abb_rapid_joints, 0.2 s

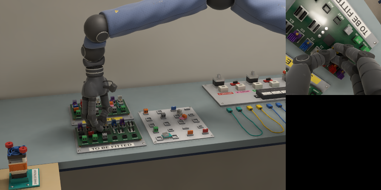R joints 108 5 -119 64 -71 35 65, 914 52 37, -10 10 -99, 9 99 9, 0, tips 0 -5 173, 15 9 177, -15 2 175. Torso joints 524. Base. Camera 6 1235 774, 48 -78 -39, -85 -52 -1
MoveAbsJ [107.5,5.3,-118.6,64.4,-70.9,34.9,64.5], vmax, fine, tool0;
g_MoveTo 0.0;
Set_thumb [0.0,-4.8,173.4];
Set_index [15.2,9.1,176.6];
Set_middle [-15.2,2.1,174.8];
Set_torso [524.1];
Set_base [0.0,0.0,0.0];

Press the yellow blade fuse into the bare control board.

MoveAbsJ [106.8,5.4,-118.7,64.8,-70.4,33.8,65.0], vmax, fine, tool0;
Set_thumb [0.0,21.1,157.3];
Set_index [15.2,-15.7,164.6];
Set_middle [-15.2,-15.5,164.9];
Set_torso [523.2];
